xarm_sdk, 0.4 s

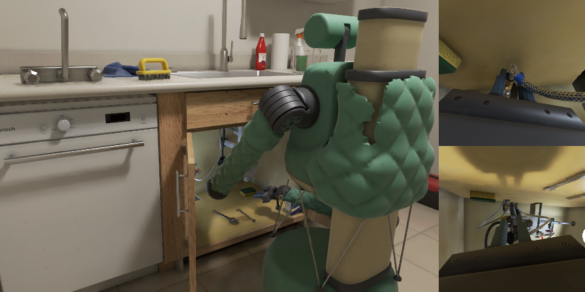R 639 -126 93, 91 18 -38, -29 92 -27, 20. L 903 -60 33, 44 -15 -89, 43 90 6, 24. Base. Camera -740 991 906, 82 -50 -28, -52 -85 1
right.set_servo_cartesian([638.7, -126.0, 92.9, -144.7, 62.1, -130.3])
right.set_gripper_position(155)
left.set_servo_cartesian([902.7, -60.3, 32.9, 176.3, 27.3, 152.9])
left.set_gripper_position(189)
base.move(0.0, 0.0, 0.0)

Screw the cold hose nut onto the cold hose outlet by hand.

right.set_servo_cartesian([638.6, -126.0, 93.0, -144.5, 62.1, -130.2])
left.set_servo_cartesian([902.2, -60.2, 32.9, 218.9, 22.9, 171.0])
base.move(0.0, 0.0, -0.1)
